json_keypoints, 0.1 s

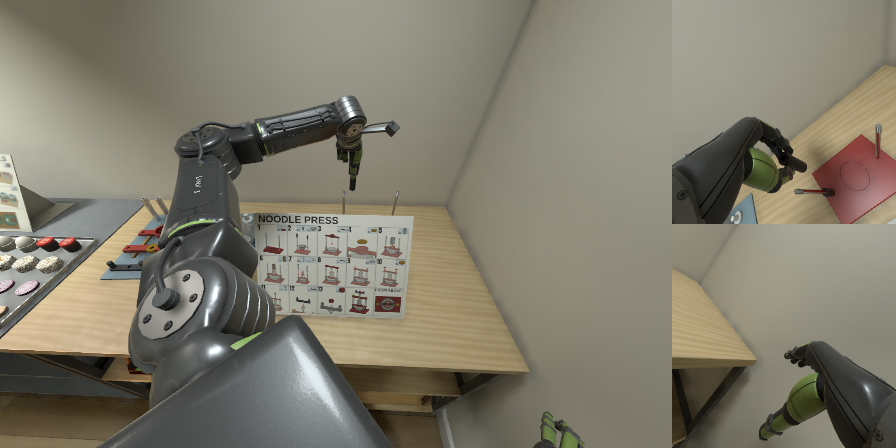R 368 -134 71, 58 0 -81, 81 -1 58, 96, tips 15 -12 123, 21 106 124, 4 106 125, -13 107 122, -28 104 102. L 504 517 287, -1 -1 -100, -71 -70 1, 12, tips 14 -34 124, 24 -61 126, 6 -61 125, -10 -43 56, -22 -42 51. Base. Head 51 43. Camera 74 67 644, 46 57 -68, 78 -63 0
{"right": {"points": [298.0, -134.0, 168.7, 320.9, -133.5, 37.4, 415.1, -135.2, 105.0], "thumb": [14.9, -12.1, 123.0], "index": [21.1, 105.7, 124.2], "middle": [3.9, 106.4, 125.3], "ring": [-12.5, 106.7, 121.6], "little": [-28.1, 104.4, 102.2]}, "left": {"points": [505.3, 518.0, 407.2, 492.5, 506.0, 287.4, 515.5, 528.5, 287.1], "thumb": [14.3, -33.8, 123.7], "index": [23.6, -61.1, 125.5], "middle": [5.9, -60.9, 124.7], "ring": [-10.5, -43.0, 55.8], "little": [-22.0, -42.1, 50.8]}, "base": [0.0, 0.0, 0.000], "head": [0.895, 0.742]}

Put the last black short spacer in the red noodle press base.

{"right": {"points": [298.1, -134.2, 168.9, 321.1, -133.7, 37.6, 415.2, -135.4, 105.3], "thumb": [14.9, -12.0, 123.1], "index": [21.1, 105.6, 124.3], "ring": [-12.6, 106.7, 121.6]}, "left": {"points": [539.8, 477.0, 417.6, 530.3, 470.4, 297.7, 546.3, 482.4, 297.5], "thumb": [15.4, -44.0, 120.7], "index": [22.3, -53.6, 123.3], "middle": [5.8, -57.5, 123.4], "ring": [-10.2, -42.5, 56.1], "little": [-21.4, -41.2, 51.4]}, "head": [0.892, 0.741]}
